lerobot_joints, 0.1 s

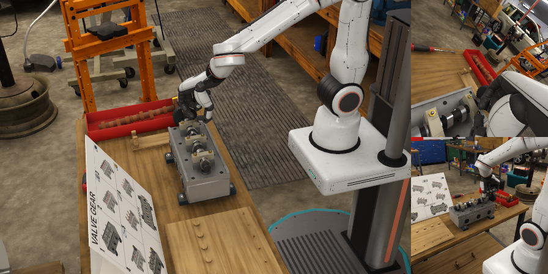R joints 0 -8 127 -57 56 66, 513 -97 152, -2 0 -100, 56 -83 -1, 2, tips 25 50 154, 25 84 157, 9 62 105, -14 57 94, -31 56 84. Torso joints 472. Base. Camera 758 1172 958, -17 -81 -56, -97 24 -5
{"j1.pos": -0.1, "j2.pos": -8.5, "j3.pos": 127.2, "j4.pos": -56.9, "j5.pos": 56.0, "j6.pos": 66.5, "grip.pos": 2, "thumb_x.pos": 24.5, "thumb_y.pos": 49.6, "thumb_z.pos": 154.2, "index_x.pos": 25.2, "index_y.pos": 84.4, "index_z.pos": 156.8, "middle_x.pos": 9.1, "middle_y.pos": 61.7, "middle_z.pos": 104.8, "ring_x.pos": -14.2, "ring_y.pos": 56.9, "ring_z.pos": 93.5, "little_x.pos": -30.7, "little_y.pos": 55.9, "little_z.pos": 84.3, "t1.pos": 472.2, "forward.pos": 0.0, "left.pos": 0.0, "turn_left.pos": 0.0}

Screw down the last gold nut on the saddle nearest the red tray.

{"j1.pos": 5.0, "j2.pos": -12.7, "j3.pos": 131.2, "j4.pos": -46.8, "j5.pos": 41.2, "j6.pos": 49.2, "grip.pos": 1, "thumb_x.pos": 24.6, "thumb_y.pos": 49.7, "thumb_z.pos": 154.2, "index_x.pos": 25.0, "index_y.pos": 83.8, "index_z.pos": 157.0, "middle_x.pos": 9.0, "middle_y.pos": 61.9, "middle_z.pos": 105.1, "ring_x.pos": -14.3, "ring_y.pos": 56.6, "ring_z.pos": 93.2, "little_x.pos": -30.5, "little_y.pos": 56.0, "little_z.pos": 84.2, "t1.pos": 472.2, "forward.pos": 0.2, "left.pos": 0.1, "turn_left.pos": 0.0}
